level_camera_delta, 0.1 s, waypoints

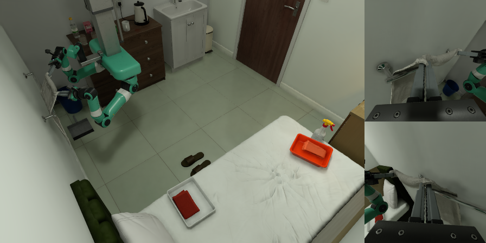R -938 944 1309, -7 17 -98, -90 41 13, 3. L -798 945 1113, -95 18 24, 15 -41 90, 3. Base. Camera 2087, -2 74 67, 100 2 0

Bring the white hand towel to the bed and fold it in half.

R499500501500500501497 L500500500499500500497 B446500499
